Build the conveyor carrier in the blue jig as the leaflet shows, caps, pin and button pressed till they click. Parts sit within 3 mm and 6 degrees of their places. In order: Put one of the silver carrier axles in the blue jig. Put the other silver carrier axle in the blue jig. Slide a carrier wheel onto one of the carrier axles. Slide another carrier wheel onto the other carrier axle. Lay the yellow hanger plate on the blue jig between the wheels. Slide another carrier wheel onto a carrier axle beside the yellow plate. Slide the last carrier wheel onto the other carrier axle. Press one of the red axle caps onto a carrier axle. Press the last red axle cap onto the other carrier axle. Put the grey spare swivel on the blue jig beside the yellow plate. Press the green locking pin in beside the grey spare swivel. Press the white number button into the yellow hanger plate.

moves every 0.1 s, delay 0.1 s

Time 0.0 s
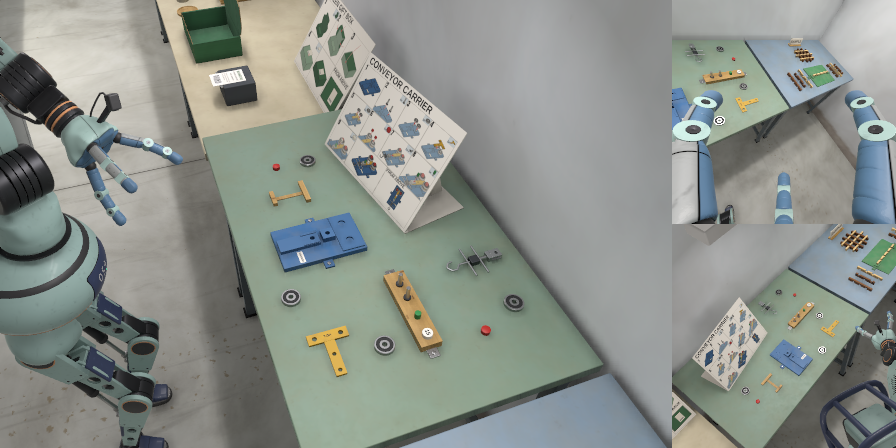C545 R423667432574553458447507415142t500418647i571541647m429541647e308622510

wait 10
R500503500
R500509500e500508500
R499516500e501517501
R498522500e501522501
R498522500500500500500e501521500
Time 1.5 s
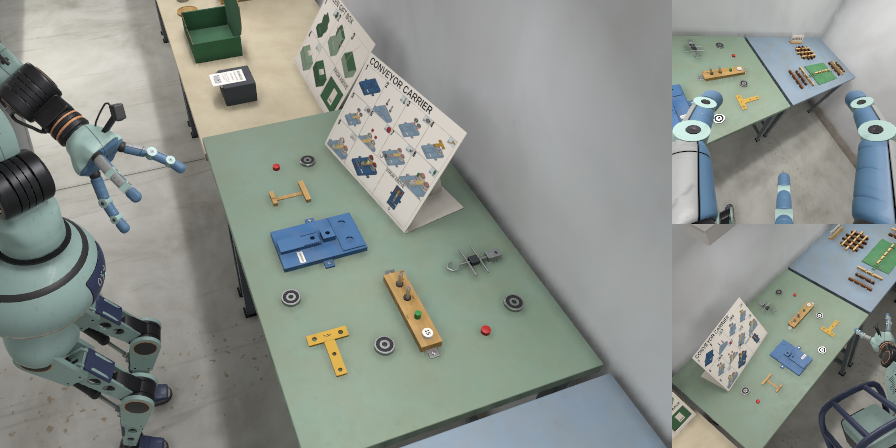C545 R423672432574553458447507415142t500418647i571541647m429541647e309625510

R501523500e501521500
R502521500e501521501
R500519500e501520501
R500518500e500519501
R501520500e501519501
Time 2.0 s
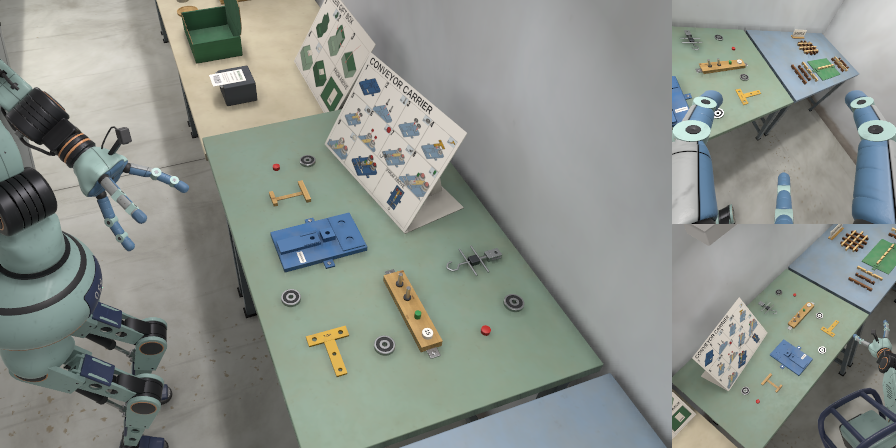C545 R423684432574553458447507415142t500418647i571541647m429541647e309636510

R501520500e501520501
R500520500500500499500e501520502
R500518500e501520502
R500513500e501520503
R500506500e501512502
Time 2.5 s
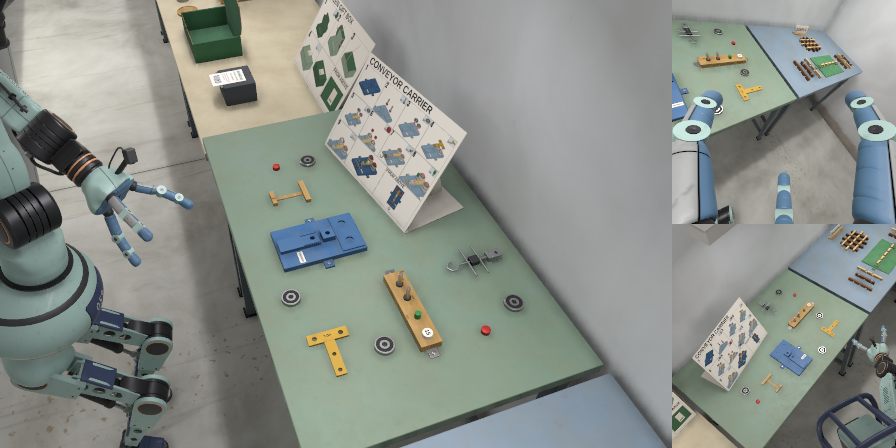C545 R423695432574552458447507415142t500418647i571541647m429541647e310647511

hold
hold
hold
hold
hold
B505498502
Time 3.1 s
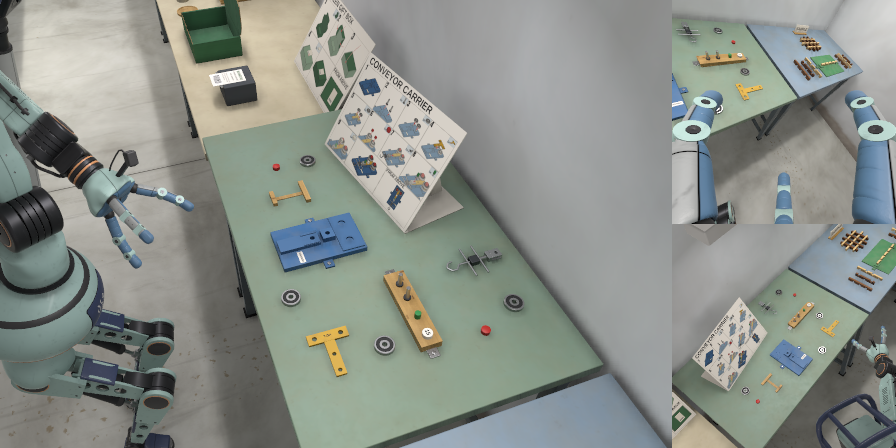C545 R423695432574552458447507415142t500418647i571541647m429541647e310650512

B514494506
B526490511
B536486515
B545483518
B552480521
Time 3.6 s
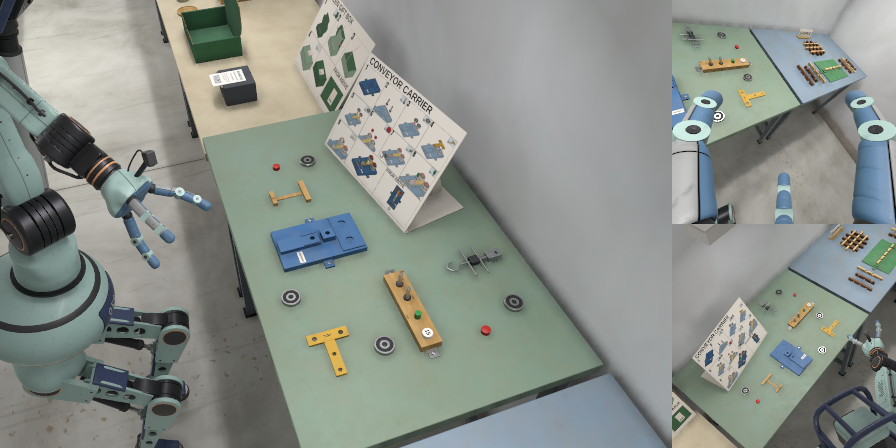C545 R434695432576552461450507414142t500418647i571541647m429541647e319650508

B557479524
B560478525
B561477525
B559478525
B557479524
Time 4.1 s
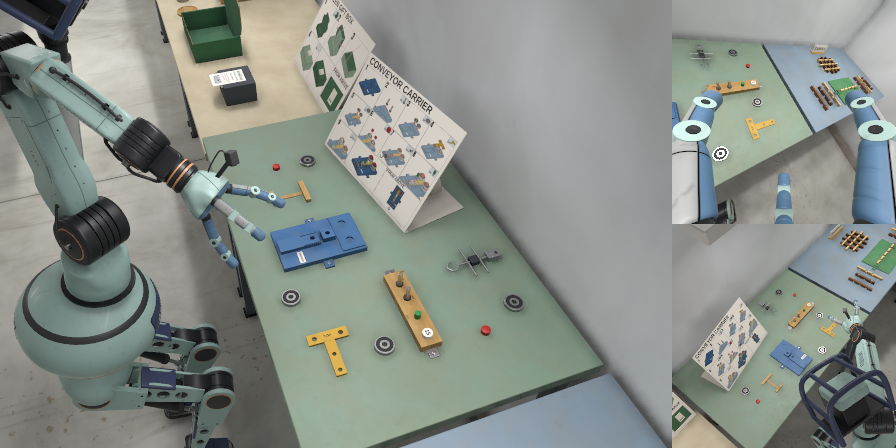C545 R472695434579553467458507410142t500418647i571541647m429541647e350650500

B550481521
B544483518
B535486515
B525490511
B514495506
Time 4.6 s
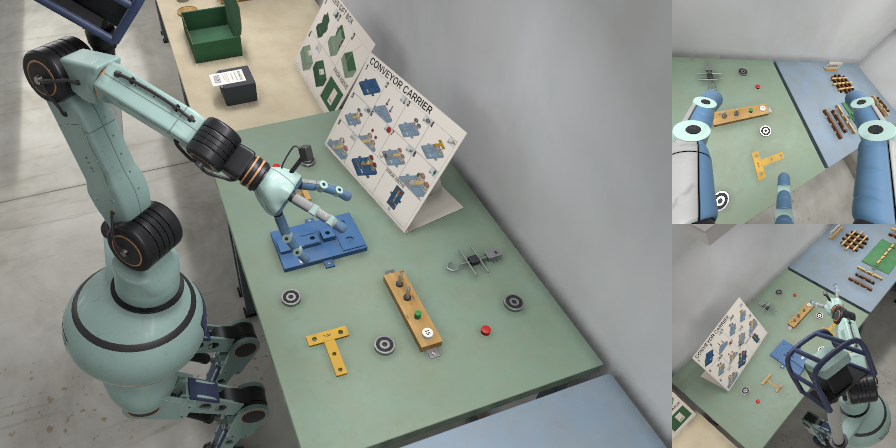C545 R503696438581553474465507407142t500418647i571541647m429541647e376650495

hold
hold
hold
hold
hold
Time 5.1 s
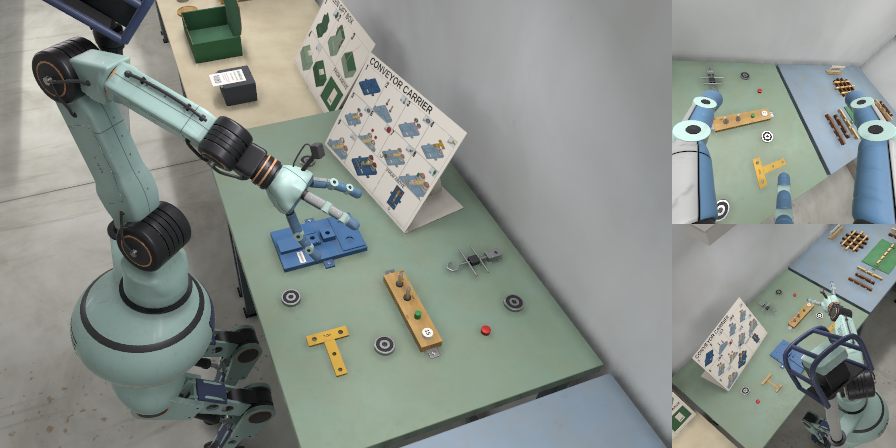C545 R506695439581552474466507406142t500418647i571541647m429541647e379650494

hold
hold
R501500502500499501500t500509500i492495500m508495500
R503501504499497502500t500512500i490494500m510494500
R504503507499495504500t500511500i490495500m510495500
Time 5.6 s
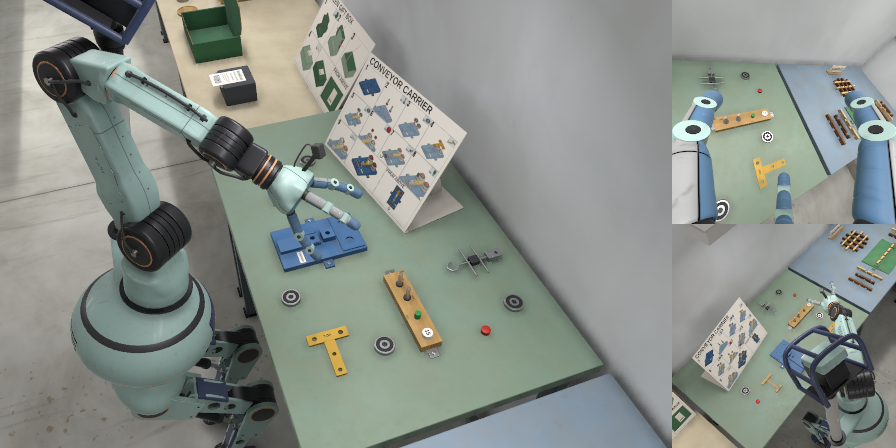C545 R507695439581553475467507406142t500420647i569540647m431540647e379650494

R506504511498493506500t500508499i491495499m509495499
R508505515497490508500t500506500i491495500m509495500
R509506517497488510500t500505500i491494500m509494500
R509507518497487511500t500506500i490494500m510494500
R509508517496487511500t500507500i490494500m510494500
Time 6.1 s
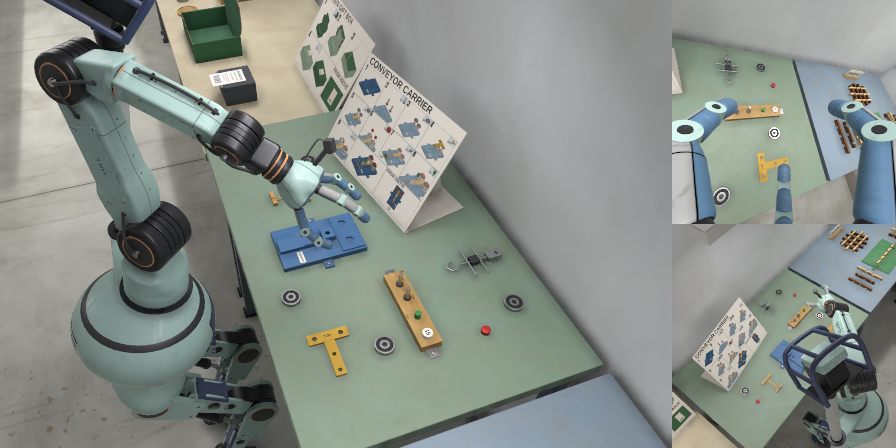C545 R510698446577562484481499402109t500435647i553531647m447531647e383648490

R508508516496487511500t500508500i490495500m510495500
R508509515496487512500t500508500i490494500m510494500
R508510514495488513500t500508500i490494500m510494500
R509510513495488513500t500508500i490494500m510494500
R509511512496488512500t500509500i489494500m511494500
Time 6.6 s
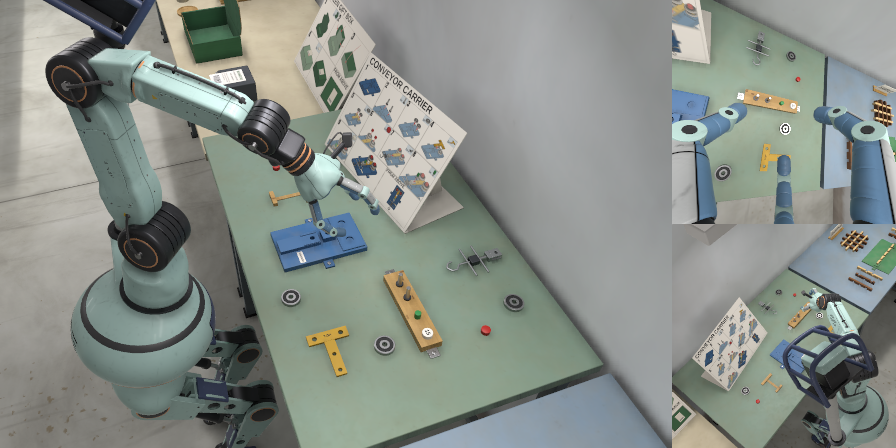C545 R514703455564577495506488401079t500447647i539522647m461522647e392645483

R509512510496488512500t500511500i489494500m511494500
R511514509495488513500t500512500i489494500m511494500
R513516508495489513500t500512500i490494500m510494500
R515518507496489513500t500512500i495497500m505497500
R516521506496490514500t500513500i496498500m504497500
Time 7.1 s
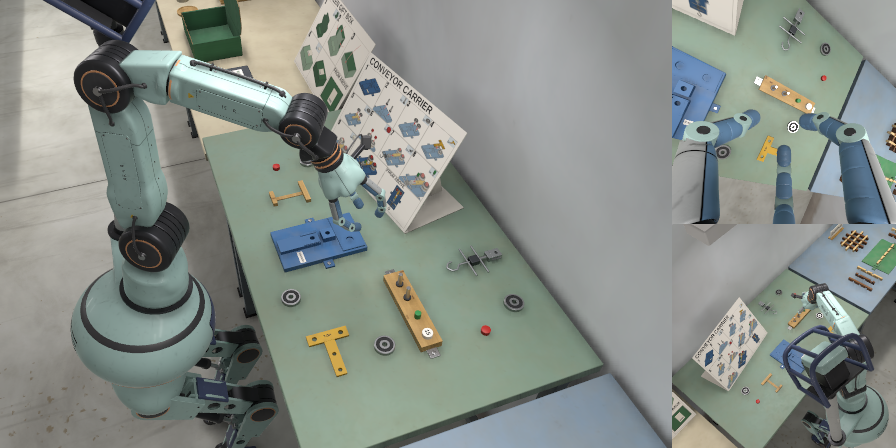C545 R519711461544590499531483406045t500463647i523513647m477513647e407643477

R517524505496491513500t500507500i498499499m502499499
R519526504497491512500t500507497i487493495m513493495
R519527504498493511500t500504500i499499500m501500500
R518528503499495510500t500508497i492495496m508495496
R517528502499496508500t500501501i505503502m495503502
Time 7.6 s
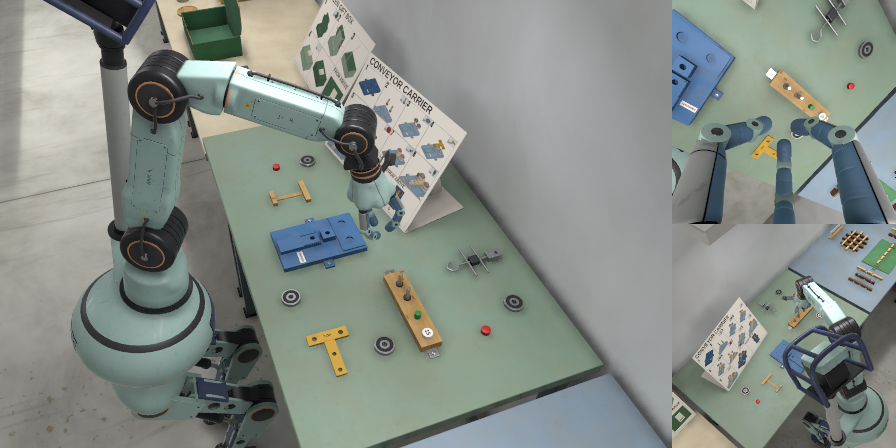C545 R528724463521598498550487414021t500476645i514508645m486508645e430646473

R516528501499496507500t500500501
R516530502500497507500
R515530501501498506500
R514530500501499505500
R512528500501499504500
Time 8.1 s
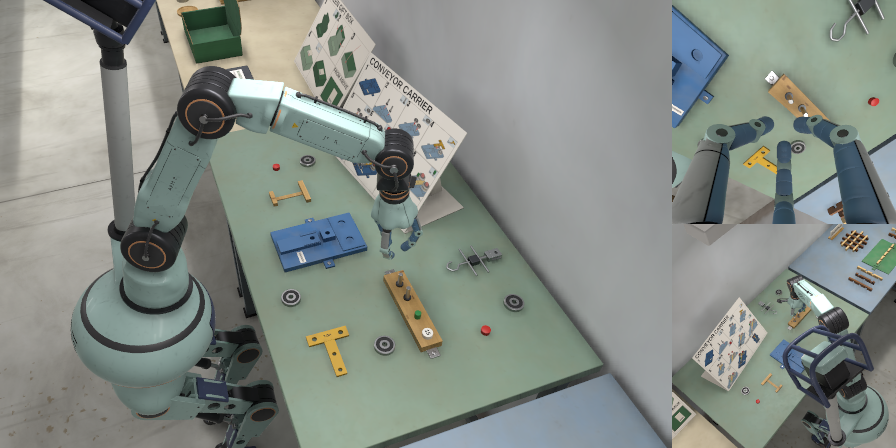C545 R537740464507600498557495418027t500478647i518511646m482511646e450654472

R510524500501499503500
R507519500501500502500
R504512500501500501500
R503507500
R501504499500500500500
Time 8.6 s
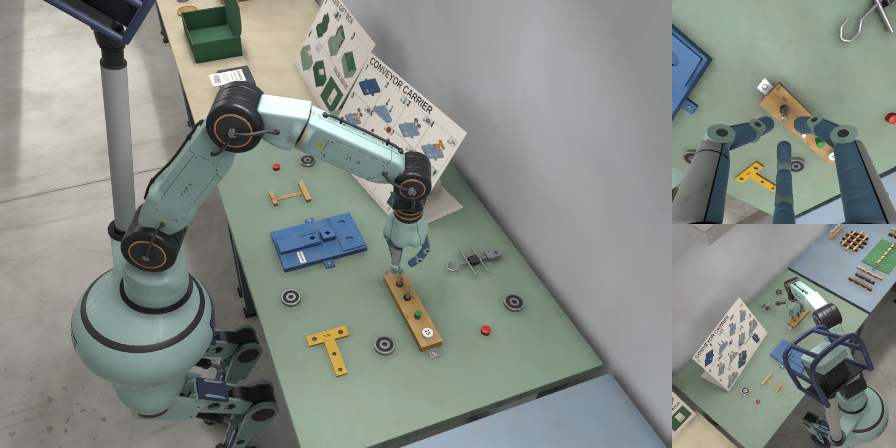C545 R541752464501600500558500418027t500478647i519511646m481511646e460660471

hold
R500500500
hold
R500501500t500504500i497498500m503498500
R499507500t500507497i491495496m509495496
R499513500t500503500i497498500m503498500
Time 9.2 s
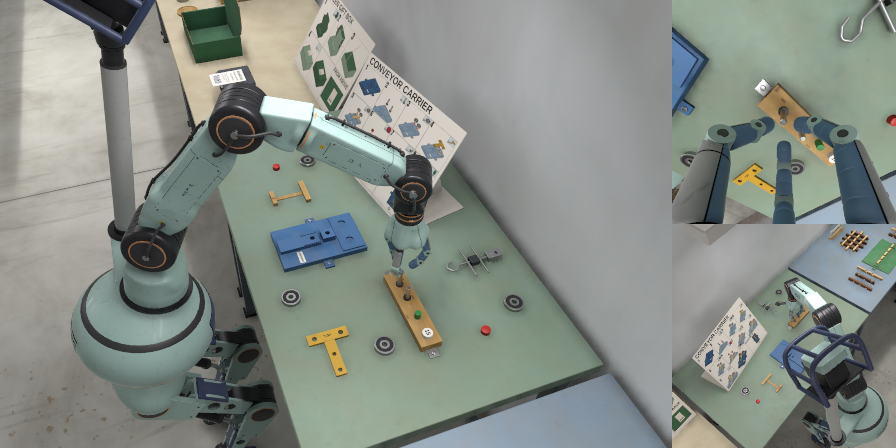C545 R542753464501600500558499418024t500480647i518510647m483510647e460660471

R499516500t500508497i490494495m510494495
R499516500t500498501i503501501m497501501
R499514500t500498501i503502502m497502502
R500510500i505503503m495503503
R500505500
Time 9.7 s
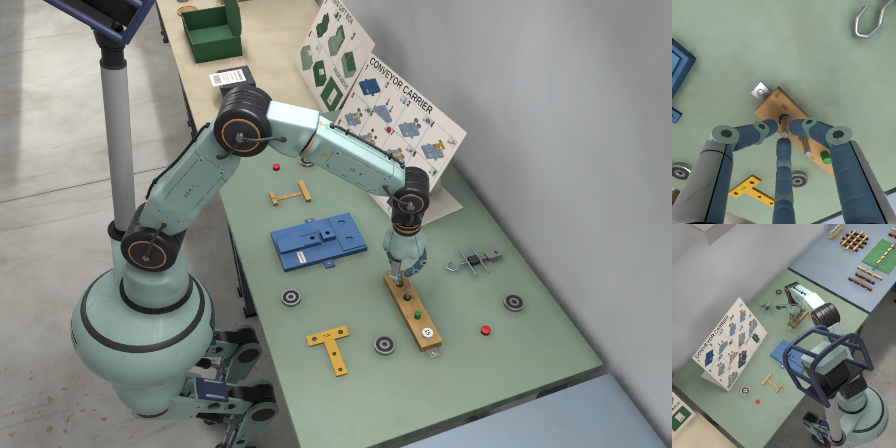C545 R541761464500600500558500418017t500483646i514508646m486508646e463662471

hold
hold
Rt500504500i496498500m504498500
hold
Rt500505500i496498500m504498500
Rt500505500i496497500m504497500
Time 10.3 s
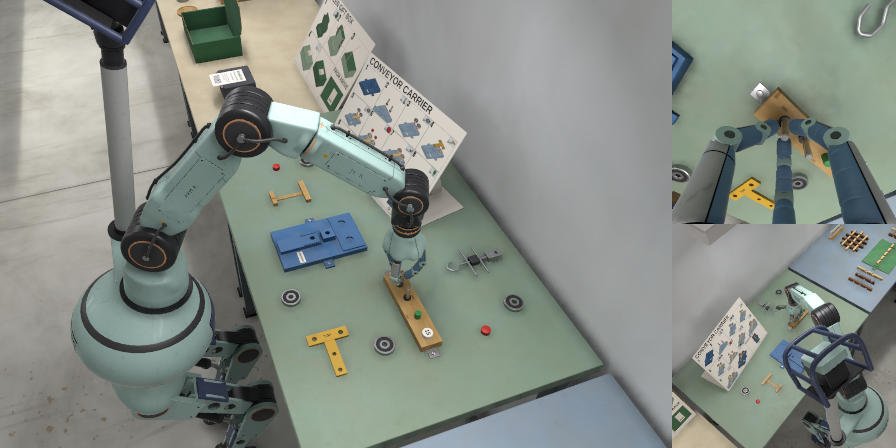C545 R541762464501600500558500418013t500485646i512507647m488507647e463662471

Rt500504500i496497500m504497500
Rt500505500i496497500m504497500
Rt500501499i497499498m503499498
Rt500506497i492496495m509495495
Rt500510494i486493491m514492491
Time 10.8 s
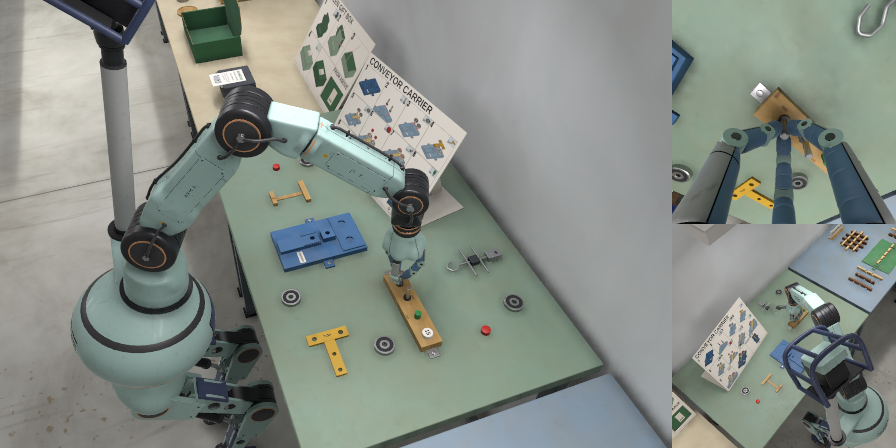C545 R541762464501600500558500418007t500489647i510506647m490506647e463662471

Rt500511493i485492490m515492490
Rt500511494
Rt500510495
R500499500i486492491
R500493500
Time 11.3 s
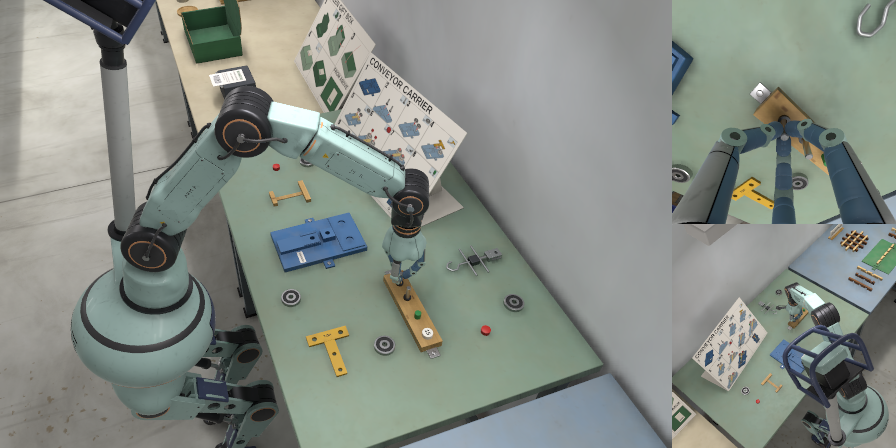C545 R541762464501600500558500418004t500490646i509505646m491505646e463662471

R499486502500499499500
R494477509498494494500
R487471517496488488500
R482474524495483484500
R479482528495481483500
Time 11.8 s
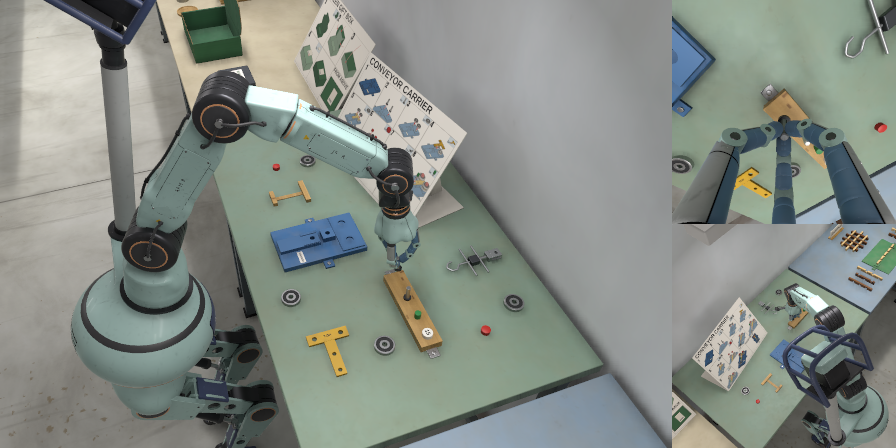C545 R538751469513599497566489426004t500490646i509505646m491505646e453656473

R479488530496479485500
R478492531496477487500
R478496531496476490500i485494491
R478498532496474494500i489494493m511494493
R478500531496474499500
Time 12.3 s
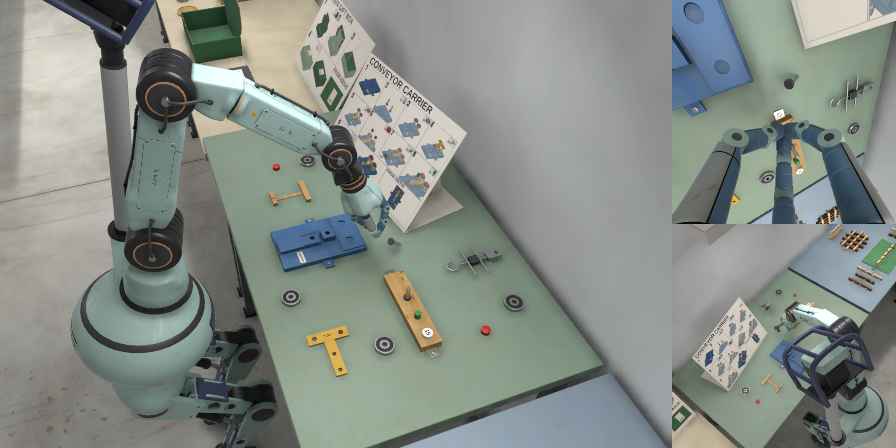C545 R526746486538592500585465461000t500493645i506503644m494503644e429646475

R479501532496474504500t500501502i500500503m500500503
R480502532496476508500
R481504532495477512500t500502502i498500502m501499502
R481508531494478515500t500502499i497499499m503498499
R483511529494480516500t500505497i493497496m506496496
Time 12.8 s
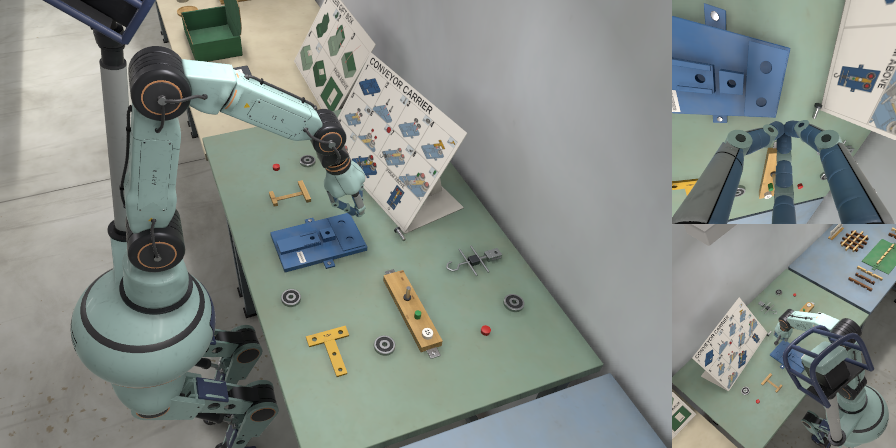C545 R515748503525597507596474507000t500492648i507504648m493504648e426645475

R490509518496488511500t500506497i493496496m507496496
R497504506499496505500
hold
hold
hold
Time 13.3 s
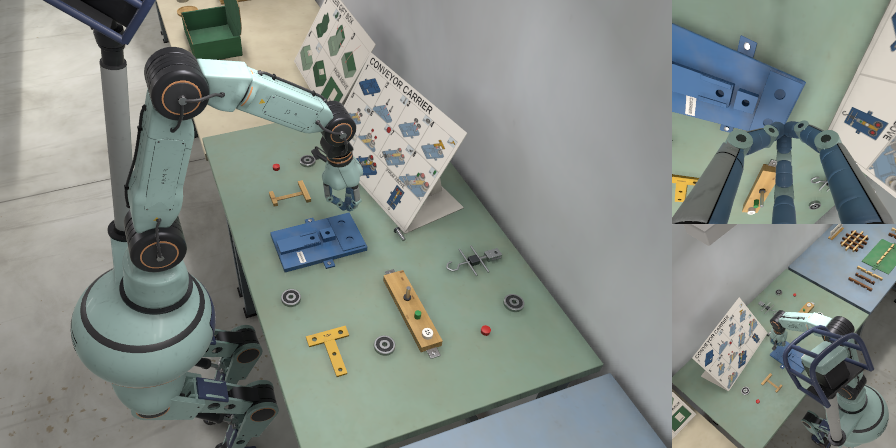C545 R510751509512599505597487523000t500493647i507504647m494504647e433647478

R506498499t500504498i495497497m505497497
R514495497501503500500t500499499i500500499m500500499
R522495494505510501500t500490499i508505499m492504499
R528497492510517503500t500486500i512507500m488507500
R529499492513521507500t500488500
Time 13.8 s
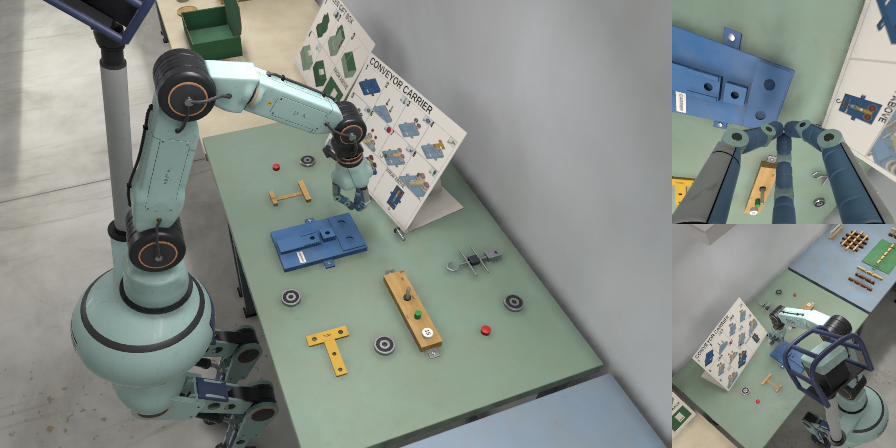C545 R517749508511599509599488512007t500488646i510505646m491505646e436648479

R526499493513521510500t500493500
R522499494513519513500i503502500
R520499494512518516500
R520500494512518518500
R520501494512518518500
